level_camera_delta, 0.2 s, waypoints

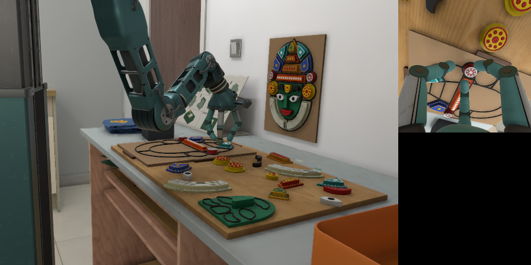R 79 225 1126, 0 100 1, -94 1 -35, 40, tips 0 -28 152, 24 14 152, -25 14 152. Base. Camera 302, 1 18 98, 100 -3 0

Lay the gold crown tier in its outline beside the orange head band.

R555497493499533500501t500500500i500500500m500500500 B500500500
